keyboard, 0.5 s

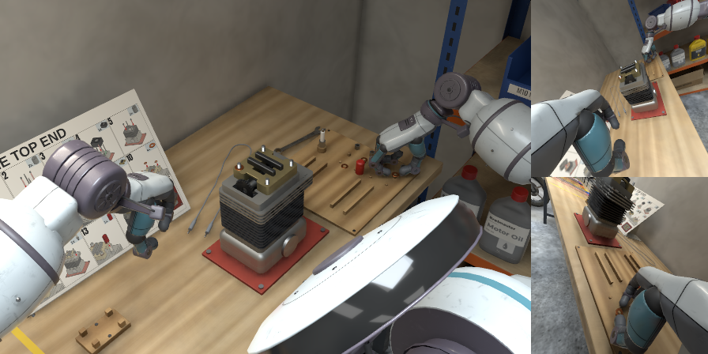R 300 952 1133, 0 100 1, -100 0 2, 7, tips 24 38 133, 26 78 135, 9 54 92. L -194 739 717, -1 100 0, -27 0 -96, 12, tips 24 -35 134, 26 -81 136, 9 -54 93. Base. Camera 1786, -1 65 76, 100 1 0

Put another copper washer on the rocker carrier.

R> x7 thumb 0 4 0 index 1 -8 0
